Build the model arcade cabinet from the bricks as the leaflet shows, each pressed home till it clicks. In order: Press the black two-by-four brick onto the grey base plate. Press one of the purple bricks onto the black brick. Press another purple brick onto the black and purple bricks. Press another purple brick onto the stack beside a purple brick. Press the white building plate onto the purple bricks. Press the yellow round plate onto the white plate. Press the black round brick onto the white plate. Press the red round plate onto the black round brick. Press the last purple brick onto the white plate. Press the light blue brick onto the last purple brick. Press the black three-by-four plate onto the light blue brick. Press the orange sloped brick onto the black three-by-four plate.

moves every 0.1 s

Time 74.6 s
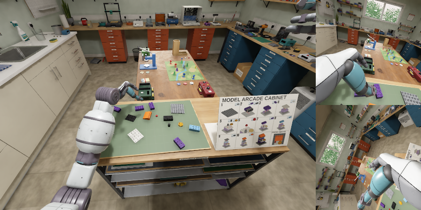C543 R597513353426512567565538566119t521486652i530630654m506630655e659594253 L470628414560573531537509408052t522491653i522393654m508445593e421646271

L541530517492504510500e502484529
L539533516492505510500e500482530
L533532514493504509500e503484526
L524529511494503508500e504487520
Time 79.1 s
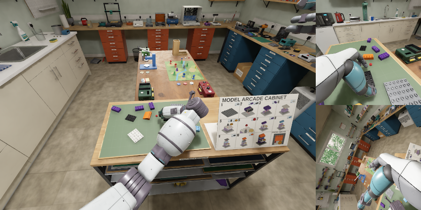C543 R597513353426512566565538566119t521486652i530630654m506630655e659594253 L517654390496588547600502506052t522492653i522393654m508445593e476639282

L500510498e494502500
L500512499t500498500i500502500e493501501
L499507500t500495500i500506500e494500503
L500503500e495499503
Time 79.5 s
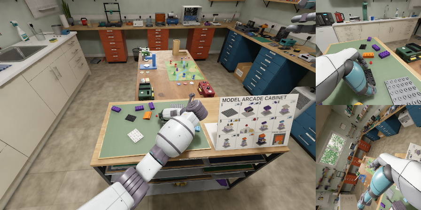C543 R597512353426512566565538566119t521486652i530630654m506630655e659594253 L517657389496588548600502506049t522490653i522395654m508445593e474640283

L500503499t500496500i500505500
Lt500496500i500505500
Li500505500
Lt500496500i500505500
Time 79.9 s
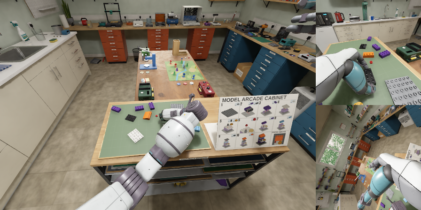C543 R597512353426512566565538566119t521486652i530630654m506630655e659594253 L517658389496588547600502506040t522484653i522403655m508445593e473640283

Lt500496500i499500500
Lt500494500i500506500m500500499
Lt501482498i502519498m500500496
Lt502470494i505531493
L500499500t502467493i505533492m500500496
L500493501500501500500t502464492i505535491m500500496
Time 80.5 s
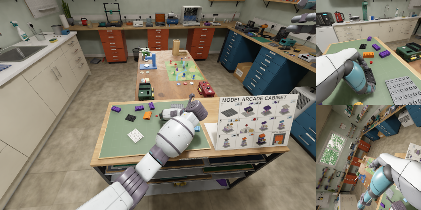C543 R597512353426512566565538566119t521486652i530630654m506630655e659594253 L517658389496588547600502506037t522482653i522405655m508445589e473640283

L501487503500504500500m501500496
L502486507500512500500m501500496e482499507
L504489512501520500500m500500496e462496515
L504492515501525499500e449491522
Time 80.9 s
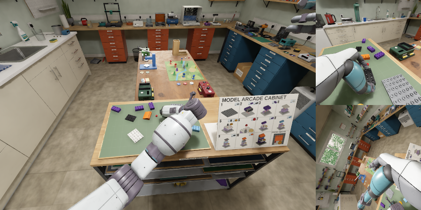C543 R597513353426512566565538566119t521486652i530630654m506630655e658594253 L518653392503588548599502489037t521482653i522405655m509445584e465639287

L504494516500526499500m500500496e447487524
L504496516499527499500e455489518
L506497517499527499500e463493511
L507496518500527499500t504465492m500499498e468494507
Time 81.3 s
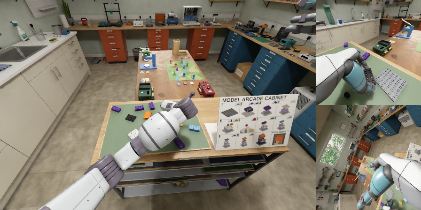C543 R597513353426512566565538566119t521486652i530630654m506630655e659594253 L521651399521588542588502453037t521482653i522405655m509445580e447634295

L506497518500526499500e469493507
L506496518501526499500e470490507
L506499518500527499500e471489508
L506499519500527499500e473487509
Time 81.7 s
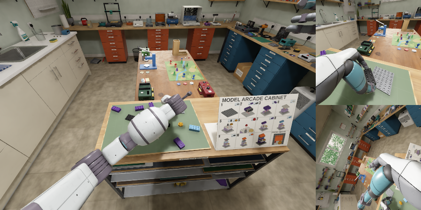C543 R597512353426512566565538566119t521486652i530630654m506630655e659594253 L524650405533588533568502427037t522482653i522405655m509444578e435630298

L506500519500526499500e475486510
L507499519501526499500e478483512
L507501519500527499500
L506502518500527498500
